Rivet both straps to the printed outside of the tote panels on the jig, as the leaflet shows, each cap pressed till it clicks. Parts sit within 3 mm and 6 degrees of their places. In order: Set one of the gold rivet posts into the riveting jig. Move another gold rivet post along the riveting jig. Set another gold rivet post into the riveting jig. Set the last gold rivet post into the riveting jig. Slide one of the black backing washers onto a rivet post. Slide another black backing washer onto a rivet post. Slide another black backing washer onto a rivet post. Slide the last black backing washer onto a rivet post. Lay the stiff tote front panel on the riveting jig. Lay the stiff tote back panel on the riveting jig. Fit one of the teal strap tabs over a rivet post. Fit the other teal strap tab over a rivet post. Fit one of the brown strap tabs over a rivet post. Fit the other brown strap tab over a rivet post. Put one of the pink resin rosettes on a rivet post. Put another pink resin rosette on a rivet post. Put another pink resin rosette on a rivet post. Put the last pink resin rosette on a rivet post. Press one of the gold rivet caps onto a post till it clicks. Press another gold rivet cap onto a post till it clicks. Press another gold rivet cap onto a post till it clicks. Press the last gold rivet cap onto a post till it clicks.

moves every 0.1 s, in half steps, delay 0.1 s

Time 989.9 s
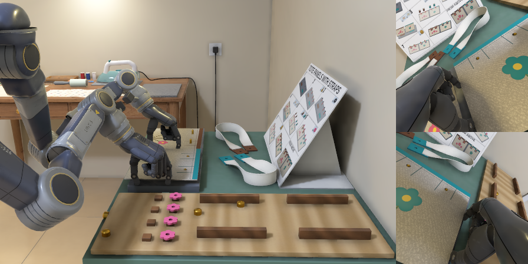C517 R469609498502599511600498493043t513507624i514587626m506544573r490541565l478539558e432582419 L473609558501599490400502506044t513493624i514413625m506456573r490460565l478461558e393598530

R499500493 L497500501
R498500490t502498500 L497500505
R496500489 L498498508t501502500i501499500
R497500492
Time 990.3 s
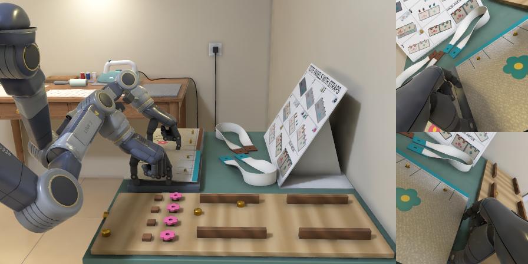C517 R469609497503599511600498494045t514506624i515588626m506544573r490541565l478539558e432583419 L473609558501599490400502506044t515494624i514412625m506456573r490460565l478461558e393598530

Rt500498500i500501500m500500501r500500501l501500501 Li500499500m500500501r500500501l501500501
R499498497 Li500499500
Lm500500501
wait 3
R497498496 L497498496
hold
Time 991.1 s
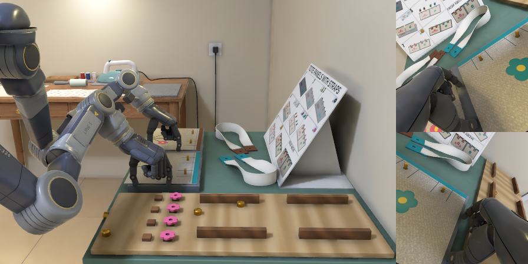C517 R469609496503599511600498494048t515504624i515589626m506544574r490541566l479539559e431583418 L473609559501599490400502506046t515495624i515411625m506456574r490460566l479461559e393598531

hold
R498498499
hold
R498490499 L498490499
R498472499 L499472497
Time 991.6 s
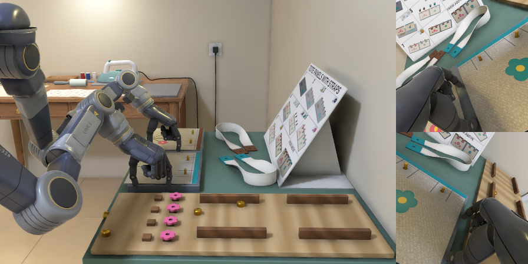C517 R469608496503599511600498494048t515504624i515589626m506544574r490541566l479539559e431583418 L473609559501599490400502506046t515495624i515411625m506456574r490460566l479461559e393598530

R498454499 L499452497
R499438497 L498438499e510478538
R498438499 L498438499e511478541
R498452499 L496452498e512482530
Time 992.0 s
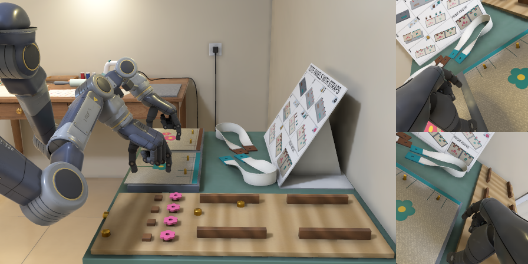C517 R469597496503599511600498494048t515504624i515589626m506544574r490541566l479539559e434580420 L473598559501599490400502506046t515495624i515411625m506456574r490460566l479461559e395595536

R499470497 L498470499
R499486497 L498486499
hold
hold
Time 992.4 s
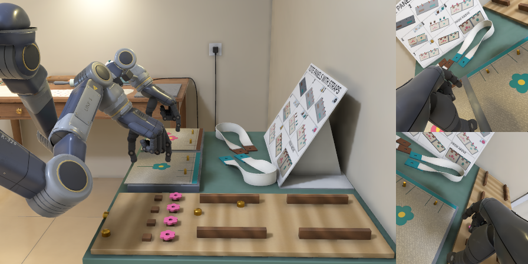C517 R469592496503599511600498494048t515504624i515589626m506544574r490541566l479539559e436577422 L473593559501599490400502506046t515495624i515411625m506456574r490460566l479461559e396593540

hold
L499498497 B500504500
B500512500
R497500501 B500520500
B500528499
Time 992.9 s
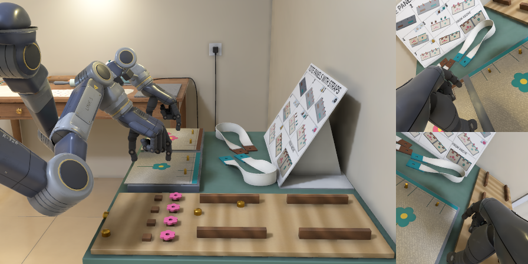C517 R469592499503599511600498494048t515504624i515589626m506544574r490541566l479539559e436577424 L473592562501599490400502506046t515495624i515411625m506456574r490460566l479461559e397593542

B500535499
B500542499
B500547500
B500552499
